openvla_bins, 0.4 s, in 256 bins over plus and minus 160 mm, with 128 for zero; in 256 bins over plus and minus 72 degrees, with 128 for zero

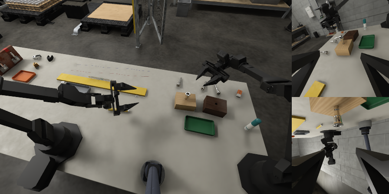R 290 -83 697, -82 57 -11, 53 66 -54, 50. L -50 -4 609, 94 -9 33, 18 95 -26, 66. Camera 1461, 0 -61 -80

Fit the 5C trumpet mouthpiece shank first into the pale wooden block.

done
